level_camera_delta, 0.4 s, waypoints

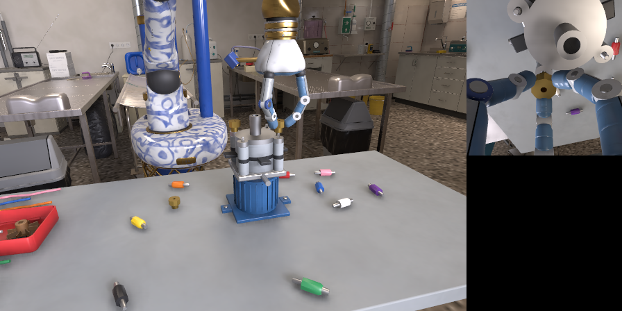R 84 149 571, -1 100 0, 61 0 80, 20, tips 0 -18 146, 15 8 146, -16 9 146. Base. Camera 1160, -1 36 93, 100 3 0

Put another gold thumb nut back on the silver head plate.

R501509500500500500486t500510496i486493493m515491492 B500500500
